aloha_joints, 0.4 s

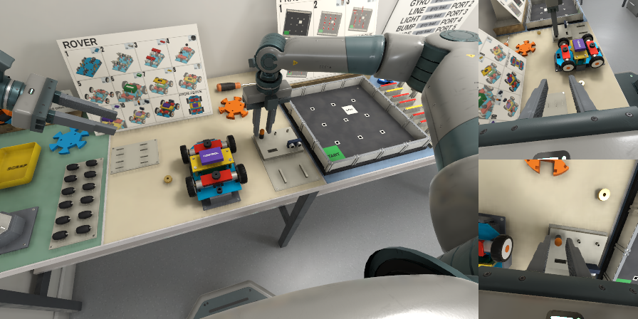R joints 85 43 -94 103 -95 83 59, 604 -236 50, 0 0 -100, 1 -100 0, 33. L joints 93 56 -99 98 -43 54 -67, 612 178 188, 0 -78 -62, -100 0 0, 46. Torso joints 653. Base. Camera 127 -20 584, 57 -17 -80, -27 -96 0
[1.616, 0.980, -1.722, 1.707, -0.749, 0.939, -1.167, 0.36, 1.485, 0.755, -1.640, 1.791, -1.665, 1.454, 1.031, 0.25, 0.653, 0.000, 0.000, 0.000]

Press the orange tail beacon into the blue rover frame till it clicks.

[1.616, 0.980, -1.722, 1.707, -0.749, 0.939, -1.167, 0.36, 1.476, 0.754, -1.645, 1.788, -1.673, 1.444, 1.030, 0.25, 0.653, 0.000, 0.000, 0.000]
